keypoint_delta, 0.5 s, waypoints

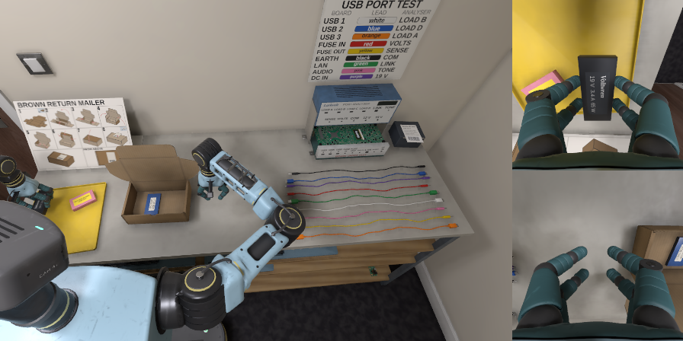R -127 839 523, 0 100 0, -100 0 -8, 26, tips 19 -21 131, 19 21 131, -19 21 131, -19 -21 131. L -783 917 522, 0 100 0, -99 0 -12, 40, tips 19 28 131, 19 -29 131, -19 -28 131, -19 28 131. Base. Camera 1849, 2 80 60, 100 -3 0

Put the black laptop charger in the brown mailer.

R500500500495500500504500500t500500500i500500501m500500501r500500500 L588458504515501503485501498t500487497i500520494m500520494r500480494 B500500500
